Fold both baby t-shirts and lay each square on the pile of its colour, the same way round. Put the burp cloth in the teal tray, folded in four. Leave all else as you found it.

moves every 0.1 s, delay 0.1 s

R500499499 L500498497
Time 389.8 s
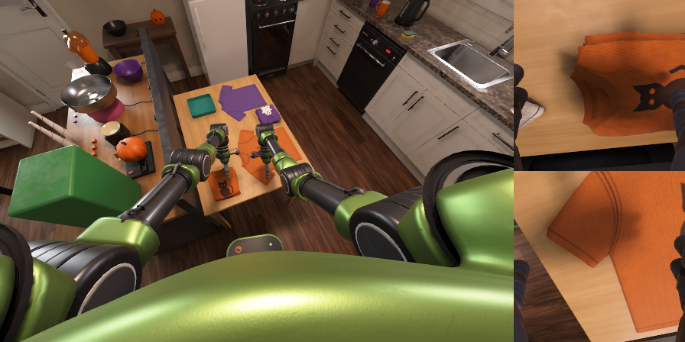C564 R512722368500600500484500599126t500425646i512574647m488574647e536637308 L457723367500600500516500401126t500575645i512426647m488426647e450619312

B502497502
B507490505
R501499499 B514480511
Le499502498 B521470516
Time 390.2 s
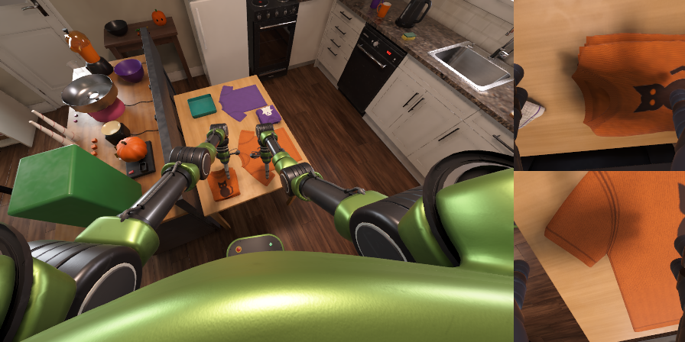C564 R513722369500600500484500599126t500425646i512574647m488574647e537637309 L458722368500600500516500401126t500575645i512426647m488426647e451618314

B527462521
B532455524
B536450528
B539447529
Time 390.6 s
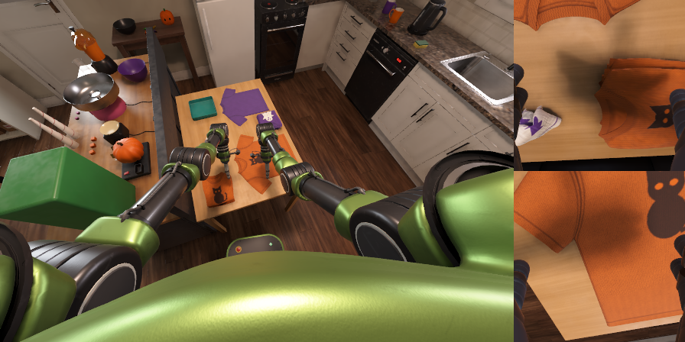C564 R512722369500600500484500599126t500425646i512574647m488574647e536636309 L457722368500600500516500401126t500575645i512426647m488426647e450618313

B539447530
B538448529
B536450528
B533455525
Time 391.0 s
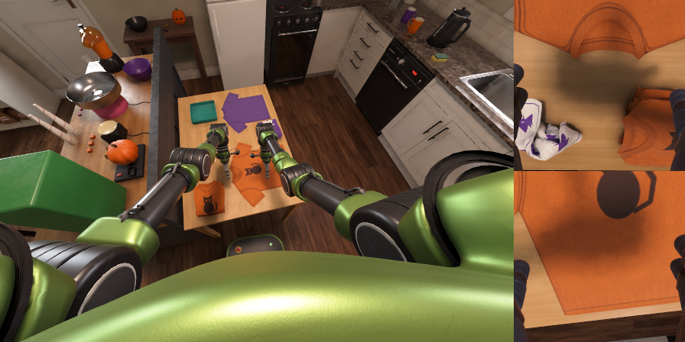C564 R512722368500600500484500599126t500425646i512574647m488574647e535637308 L457723367500600500516500401126t500575645i512426647m488426647e449618312

B528461522
B522469517
B515478512
L497496494 B508489506
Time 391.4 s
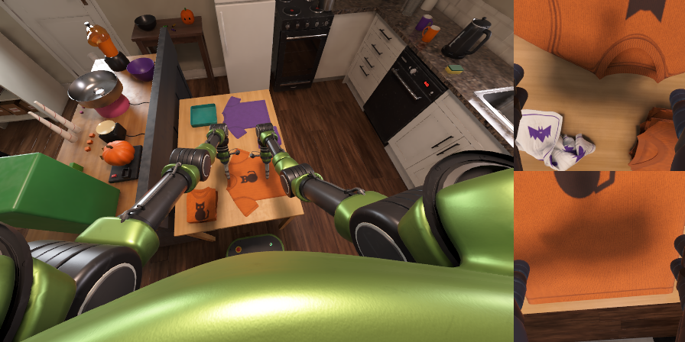C564 R511722367500600500484500599126t500425646i512574647m488574647e534637305 L456723367500600500516500401126t500575645i512426647m488426647e448618310

Le500498501
hold
hold
hold
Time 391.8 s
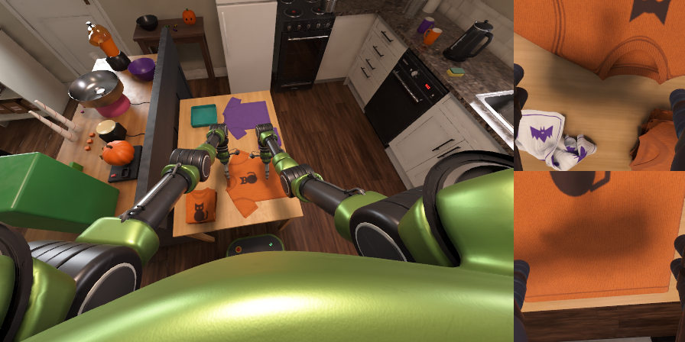C564 R512722368500600500484500599126t500425646i512574647m488574647e536637308 L457723367500600500516500401126t500575645i512426647m488426647e450619312

hold
hold
hold
hold
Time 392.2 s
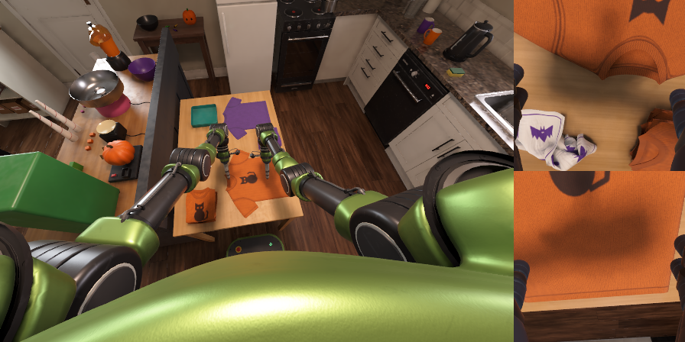C564 R512722368500600500484500599126t500425646i512574647m488574647e535637308 L457722367500600500516500401126t500575645i512426647m488426647e449618312

hold
hold
hold
hold
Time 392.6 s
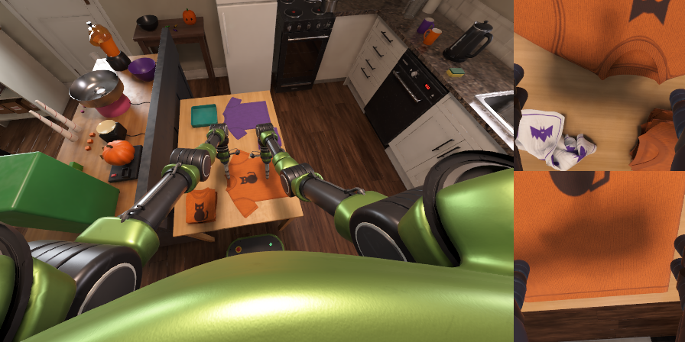C564 R512722368500600500484500599126t500425646i512574647m488574647e536637308 L457722368500600500516500401126t500575645i512426647m488426647e450619313

R502499500501504500500t500501500 L500496497501504500500t500499500i500501500m500501500
R504498501502509501500t500505502i500496501m500496501 L500494497503509501500t500495502i500504502m500504502
R506496502504514501500t500503500i500497500m500497500 L500492496505514501500t500497500i500503500m500503500
R509493501505518501500t500506502i500495502m500495502 L500490495507518502500t500494503i500505502m500505502
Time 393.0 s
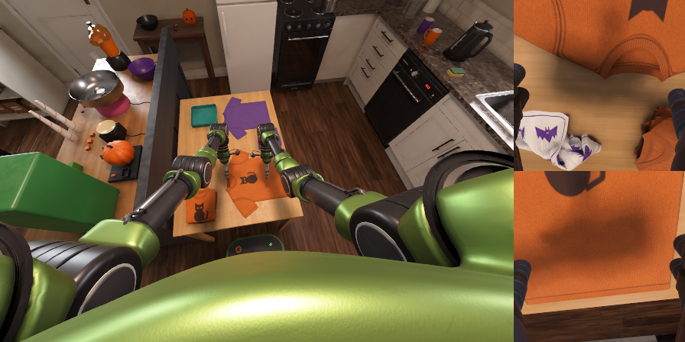C564 R513722368500600501491499600126t500428646i512572647m488572647e537637307 L457722367500600502509502400126t500573646i512428647m488428647e450623308

R509492502506521502500t500501499i500499499m500499499 L500489496507520502500t500499499i500501499m500501499
R510492502506522502500t500504501i500497501m500497501 L501489497507522503500t500497501i500502501m500502501
R509493504505522503500t500514503i500489502m500489502 L500489498506522503500t500487503i500509503m500509503
R509494504505522503500t500502499i500497499m500497499 L500490498506522504500t500498499i500503499m500503499
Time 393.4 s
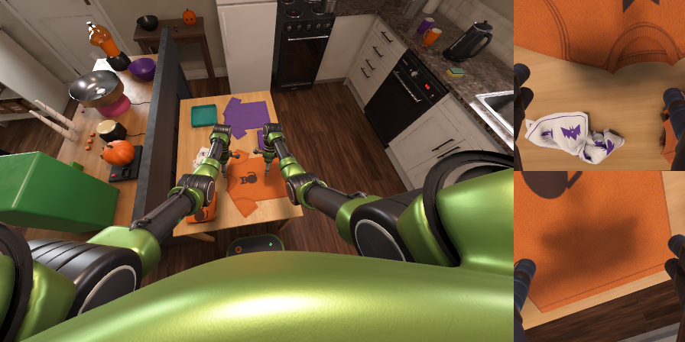C564 R516720370499600508515492598119t500432647i512568648m488568648e541642302 L457718367499599510485510402121t500569647i512431648m488431648e451634298

R509494504504522503500t500499498 L500491498505522504500i500500498m500500498
R509493503503522503500t500496497i500501498m500501498 L500491498504522504500t500504496i500498497m500498497
R509493504502522503500t500501499i500499499m500499499 L500491498502522504500t500500499i500501499m500501499
R508493504501522503500t500506501i500495501m500495501 L500491499501522504500t500497499i500504499m500504499
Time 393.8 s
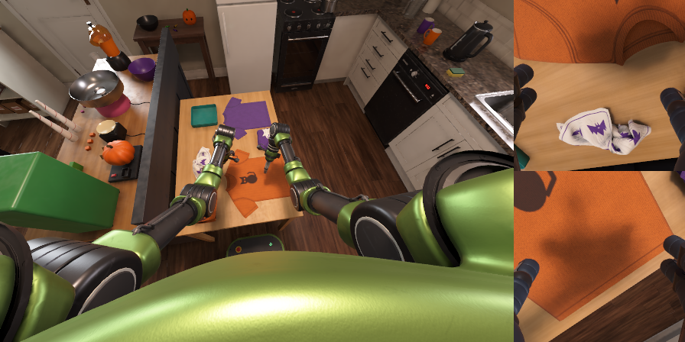C564 R519717372498599513544489589111t500435646i512564647m488564647e545645297 L457715367498599516456514411114t500566646i512435647m488435647e453640289

R508493504500522503500t500502500i500498500m500498500 L500492499500522504500t500495500i500505500m500505500
R508493504500522503500t500505501i500496501m500496501 L499492499500522504500i500505500m500505500
R508493504500522503500t500515501i500488501m500488501 L500492500500523504500i500502500m500502500
R508493504500523503500t500502499i500497499m500497499 L500492500500523504500t500490501i500508501m500508501
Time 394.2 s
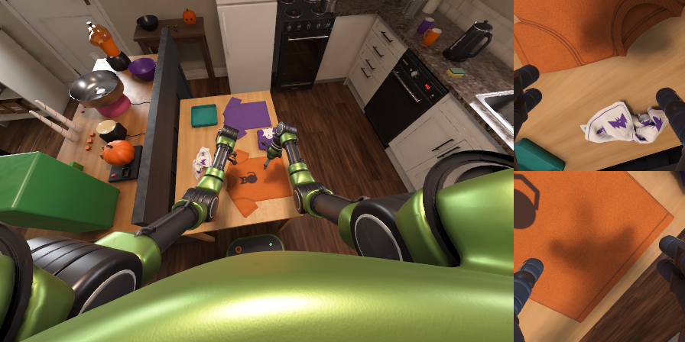C564 R522715374498599513567491574098t500442647i512558648m488558648e548647294 L457712367498599517433511427104t500561646i512440647m488440647e454642286

R507493504500523504500t500500499i500498499m500498499 L500492499500523505500t500497500i500503500m500503500
R508493503500522504500t500503499i500497499m500497499 L499493499500522505500t500494501i500505501m500505501
R508493503499522503500t500515500i500489501m500489501 L500492500499522504500t500486500i500512500m500512500
R508493504499522503500t500503500i500497500m500497500 L500493500499522504500t500497500i500504500m500504500
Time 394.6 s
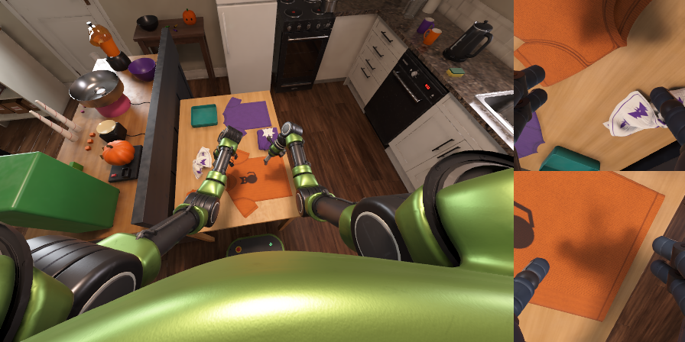C564 R525713376498599513585495553085t500449646i512552647m488552647e550648292 L457710367497599517415507448089t500553646i512447647m488447647e455643283

R507493505500522503500t500503500i500496500m500496500 L500493500499522504500i500500499m500500499
R507493504500522503500t500496499i500501499m500501499 L499493500500522504500t500503499i500499499m500499499
R507493503500522503500 L499492501499522504500
R507492503499522503500 L499493500499523504500t500498500i500503500m500503500
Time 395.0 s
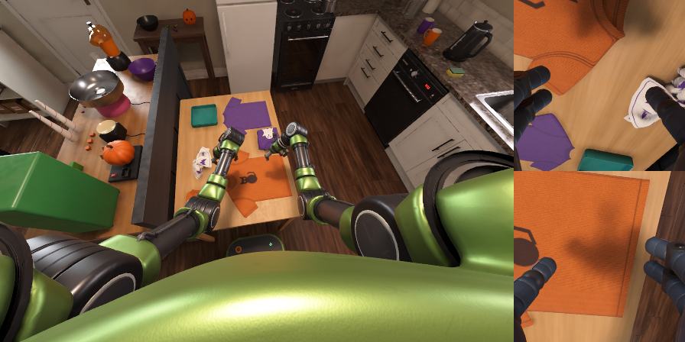C564 R527711378498599513596499528082t500450646i512549647m488549647e552649289 L457707368497599516404502473085t500552646i512449646m488449646e455645279

R507492504499522503500t500504500i500497500m500497500 L500493501499523504500t500497500i500503500m500503500
R507493504499522502500t500503500 L500493501499523503500t500491500i500508500m500508500
R507493504499522502500t500505500i500496500m500496500 L500493501499522503500t500499500i500502500m500502500
R507493504499522502500t500512499i500490500m500490500 L500493501499522503500t500491499i500508500m500508500
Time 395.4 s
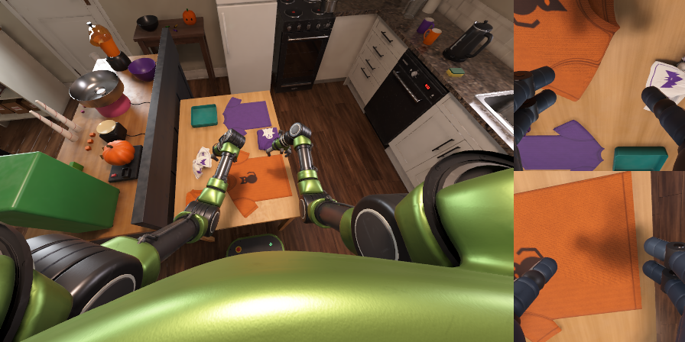C564 R530709380498599512600502502077t500453646i512547647m488547647e552650286 L457705369498599515400498500074t500546646i512455646m488455646e454647276

R507493504499522503500t500502500i500498500m500498500 L500494501499522503500t500500499i500501500m500501500
R507493504499522503500t500508500i500493500m500493500 L500494501498522503500t500494500i500505500m500505500
R507493503499522502500t500498500i500501500m500501500 L499494502498522503500t500500501i500501500m500501500
R506492504499522502500t500501500i500499500m500499500 L499494502498523503500t500499500
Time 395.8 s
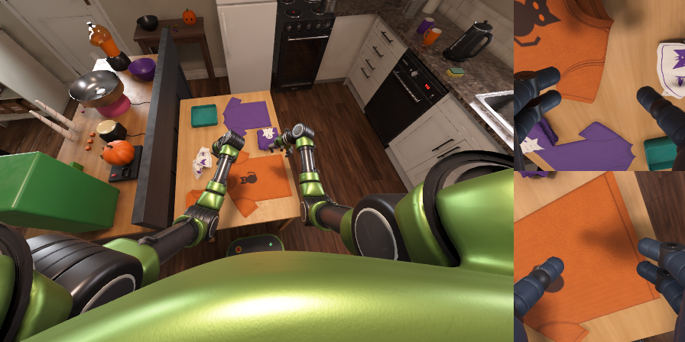C564 R532707381498599511598505478064t500460645i512541647m488541647e553651285 L457703369498599514403495524067t500542645i512458646m488458646e454648274

R506493504498522502500t500499500i500499500m500499500 L499494502498523503500t500496500i500503500m500503500
R506492504498522502500t500502500i500497500m500497500 L500494502498523502500t500497500
R506493504498522501500t500504500 L500494502498522502500t500494500i500505500m500505500
R506493504498522501500t500503500i500497500m500497500 L500494502498522502500t500498500i500503500m500503500
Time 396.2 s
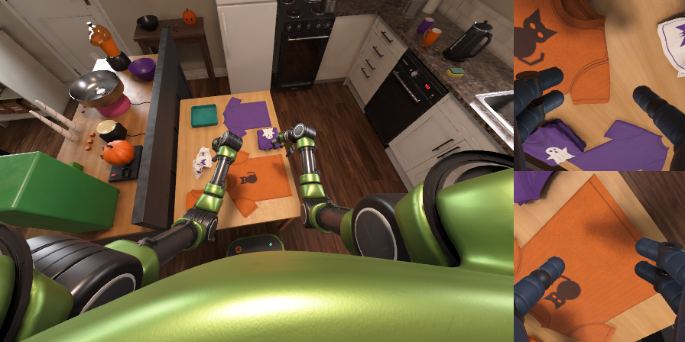C564 R535704383498600509588506453063t500460645i512540647m488540647e553651283 L457701370498599511414493550062t500539646i512460646m488460646e453649271

R505493504498522501500t500505500i500496500m500496500 L500495502498522502500t500495500i500503500m500503500
R506493504498522501500t500511498i500491499m500491499 L499495502497522502500t500491498i500507499m500507499
R506492503498522501500t500502500i500498500m500498500 L499495503497523501500t500498500i500502500m500502500
R506492504498522501500t500507499i500494499m500494499 L499495503497523501500t500493499i500506500m500506500
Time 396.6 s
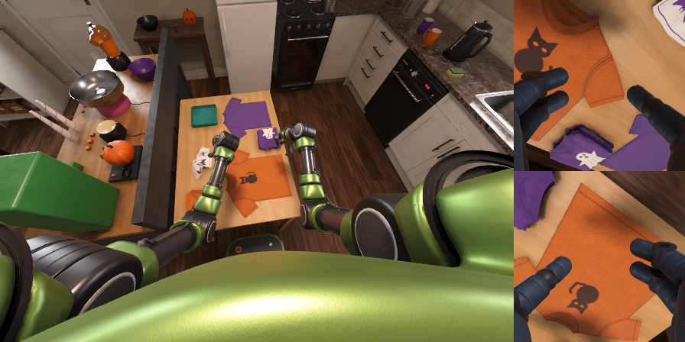C564 R537702385499600506570505429047t500469644i512533646m488533646e553651282 L457700372498600508433493574048t500532645i512466646m488466646e451650270

R505492504497522501500t500498501i500499500m500499500 L500495503497523501500t500502501i500501501m500501501
R505493504497521500500i500500501m500500501 L500496503496522501500t500500501i500502500m500502500
R505493504497520500500t500498501i500499501m500499501 L500496503496521500500i500501500m500501500
R505493503497519500500i500500501m500500501 L500496503496519499500t500499500i500501500m500501500
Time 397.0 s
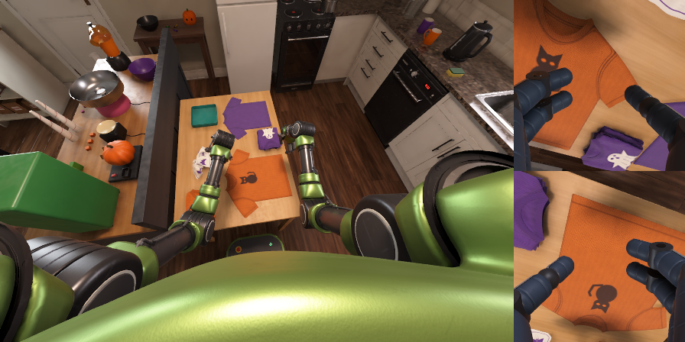C564 R539699387499600503549503413048t500467645i512533647m488533647e552651283 L457698373499600503455497589047t500532646i512468647m488468647e450650270

R504494502498515500500t500504499i500497499m500497499 L500497502497516499500t500499500i500501500m500501500
R502495502498511499500t500501500i500499500m500499500 L500497501498512500500i500501500m500501500
R501497500499507499500 L500498500499507500500
L500499499
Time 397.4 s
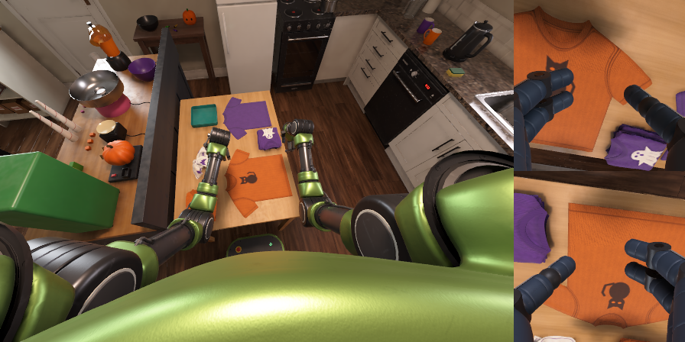C564 R540698388500600500535500406045t500469645i512531647m488531647e552651285 L457698374500600500470500595045t500531646i512469647m488469647e450649271

hold
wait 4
R500499498 L499499498
hold
hold
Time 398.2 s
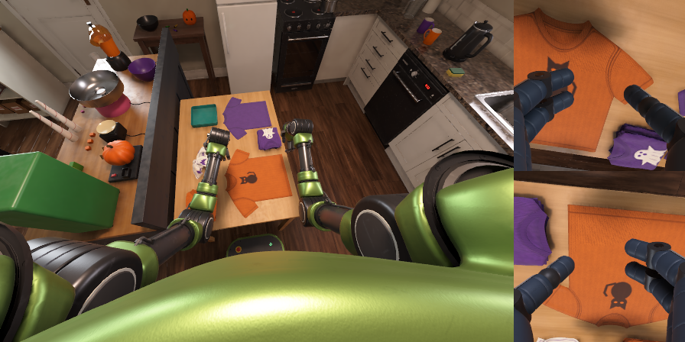C564 R540698387500600500534500406046t500468646i512531647m488531647e552651284 L457698374500600500471500596045t500531646i512469647m488469647e450649271

L500499498
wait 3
R499503499e500503502 L500503499e500503502
R499510499e500510502 L500510499e500510502
R499519499e500518502 L500519499e500518502
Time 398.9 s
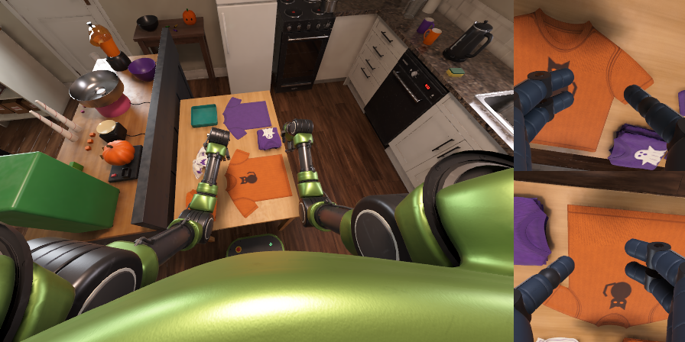C564 R540698387500600500534500406046t500468646i512531647m488531647e552651284 L457698373500600500471500596045t500531646i512469647m488469647e450649271

R500526499e500523502 L500527499e500523502
R500529499e500525501 L500530499e500525502
R500528499e500525501 L499528499e500525502
R500527499e500525501 L499526499e500525502
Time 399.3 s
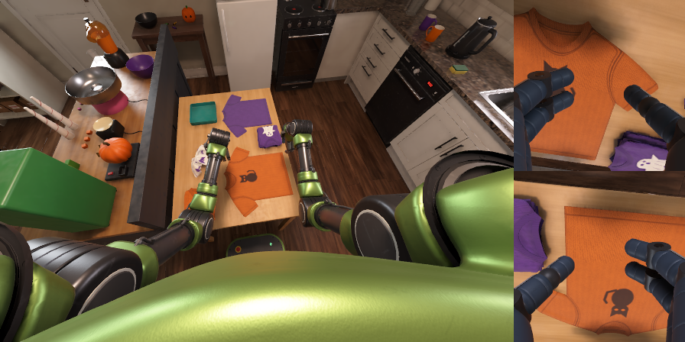C564 R540699387500600500534500406046t500468646i512531647m488531647e552652284 L457699374500600500471500596045t500531646i512469647m488469647e450650271

R500524499e500525502 L499524498e500525502
R500524498e500525502 L500525498e500525502
R500523499e500525502 L500524499e500525502
R500524499e500525502 L500524499e500525502
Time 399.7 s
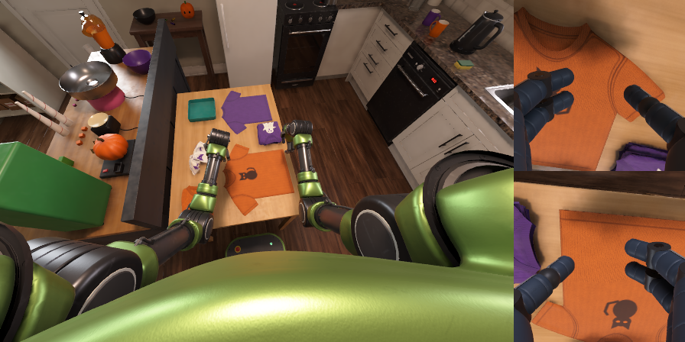C564 R540700387500600500534500406046t500468646i512531647m488531647e552651284 L457699373500600500471500596045t500531646i512469647m488469647e450649271

R500523499e500525502 L500523499e500525502
R500519499e500525502 L500519499e500525502
R499511499e500517502 Le500517502
hold
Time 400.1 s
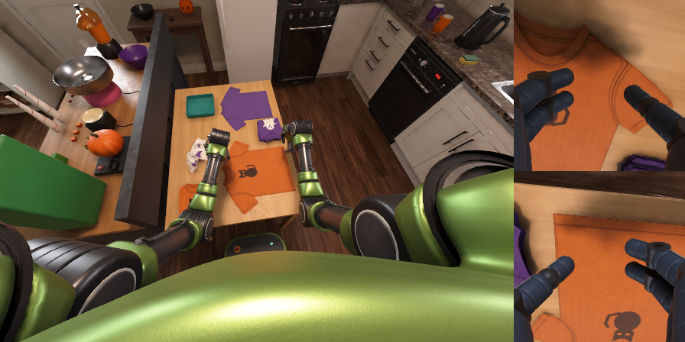C564 R540699387500600500534500406046t500468646i512531647m488531647e552651284 L457699373500600500471500596045t500531646i512469647m488469647e450649271

hold
hold
hold
hold
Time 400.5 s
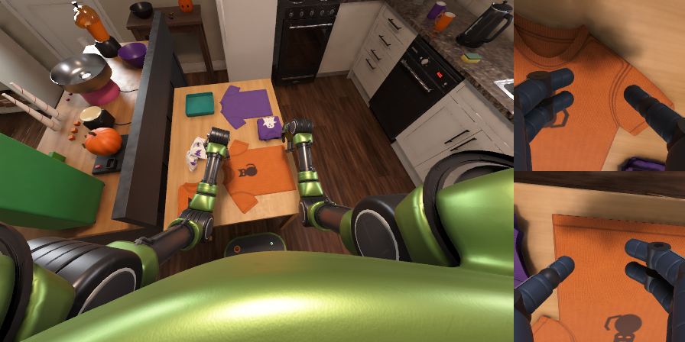C564 R540698387500600500534500406046t500468646i512531647m488531647e552651285 L457697374500600500471500596045t500531646i512469647m488469647e450649271

R500507499 L500508499
R500515499499500500500 L500516500499500500500
R500526499 L500528500
R500533500498501500500 L500534501498500500500
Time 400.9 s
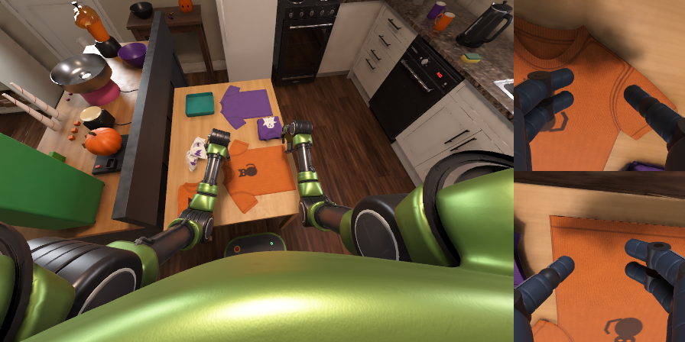C564 R540702387500600499534499406046t500468646i512531647m488531647e552651285 L457702374500600499471501596045t500531646i512469647m488469647e450649272

R499536500 L500537501
R499535499498501500500 L500535501499500499500
R499528499 L500528500499500499500
R499520499 L500521499
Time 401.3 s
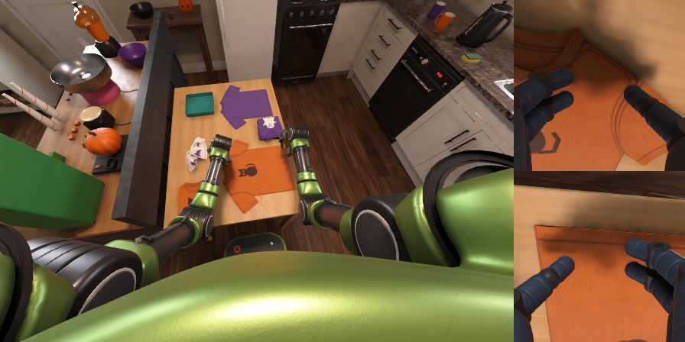C564 R540715387500600497533497406046t500468646i512531647m488531647e552650286 L457715374501600497471503596045t500531646i512469647m488469647e450648274

R499511499 L500512499
hold
hold
hold
